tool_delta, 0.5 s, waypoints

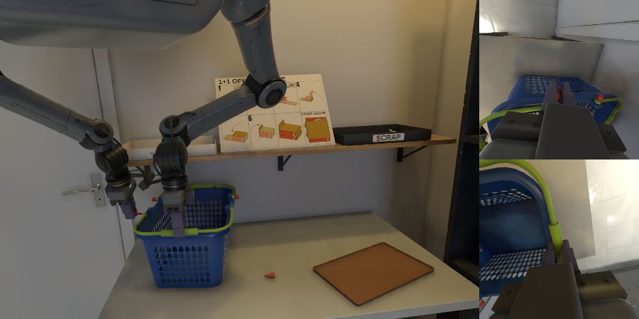R -180 356 711, 1 100 0, 0 0 -100, 16. L -367 357 849, 0 94 34, 0 -34 94, 13. Base. Camera 1372, -1 23 97, 100 5 0

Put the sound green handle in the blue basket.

R500495500500500501484 L501501501500500501487 B500500500
